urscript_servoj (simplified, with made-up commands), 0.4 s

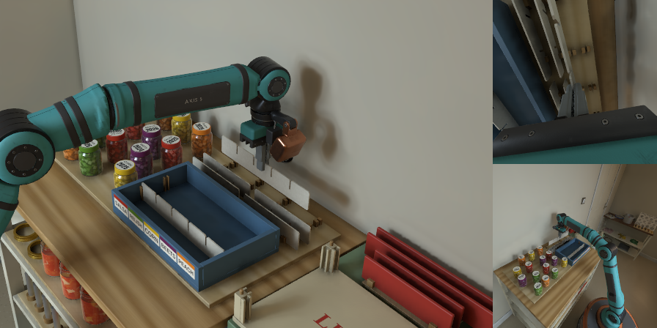R joints -8 27 64 0 89 80, 916 115 115, 0 0 -100, 95 30 0, 2. Camera 371 -1114 946, 32 79 -53, 93 -36 3
servoj([-0.1334, 0.4702, 1.1192, -0.0007, 1.5481, 1.3989])
rq_move(251)

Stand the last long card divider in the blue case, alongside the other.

servoj([-0.1067, 0.2722, 1.3838, -0.0011, 1.4847, 1.3720])
rq_move(255)
